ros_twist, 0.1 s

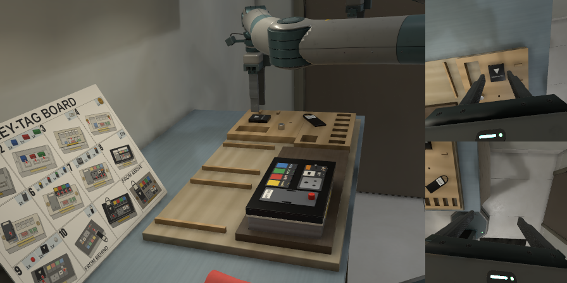R 476 -331 216, 0 0 -100, 0 -100 0, 128. L 702 -3 92, 0 0 -100, 13 -99 0, 64. Base. Camera 210 1177 469, 46 -81 -36, -88 -46 -7

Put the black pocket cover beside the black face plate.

right_twist: {linear: {x: 0.000, y: 0.000, z: 0.000}, angular: {x: 0.00, y: 0.00, z: 0.00}}
right_gripper: {position: 0.128}
left_twist: {linear: {x: -0.014, y: -0.017, z: -0.060}, angular: {x: -0.02, y: 0.09, z: 0.00}}
left_gripper: {position: 0.064}
cmd_vel: {linear: {x: 0.000, y: 0.000}, angular: {z: 0.00}}
